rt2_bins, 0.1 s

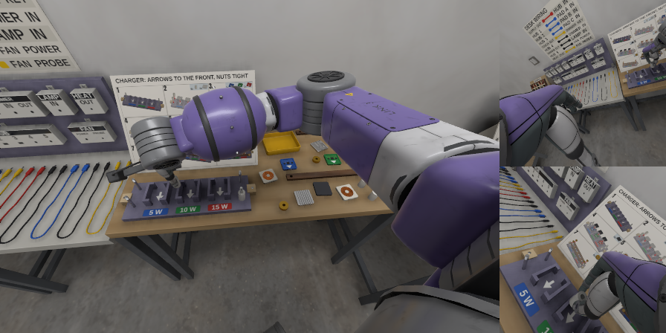R 522 -30 100, -1 0 -100, 100 -6 -1, 7, tips 15 31 124, 15 61 126, 6 44 66, -10 41 59. L 240 360 377, 0 0 -100, -100 0 0, 96, tips 15 12 123, 21 -106 124, 4 -106 125, -13 -107 122. Base. Head -32 49. Camera 149 -41 501, 56 -35 -75, -53 -85 0

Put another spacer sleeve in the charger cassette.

0 133 146 130 128 127 127 255 128 129 128 128 127 128 128 128 128 128 128 128 128 128 128 128 128 128 0 128 128 128 128 128 128 128 128 128 128 128 128 128 128 128 128 128
